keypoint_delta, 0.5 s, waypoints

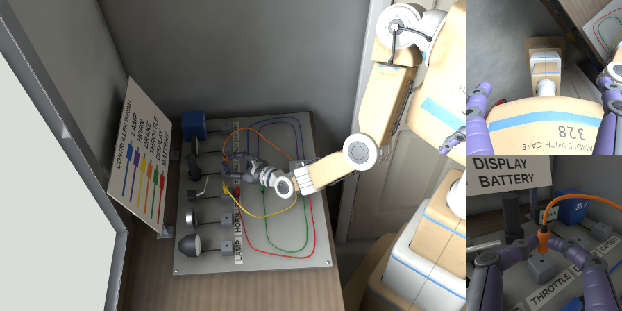R -136 1136 865, -78 21 59, 60 -2 80, 8, tips 0 -14 145, 0 11 144. L 355 644 442, 0 100 0, -78 0 63, 126, tips 0 75 146, 0 -74 147. Base. Camera 2090, -8 79 61, 99 10 0

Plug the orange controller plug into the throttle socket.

R501510507497491497487492486t500506498i500493498 L500500500500500499500500499 B500500500
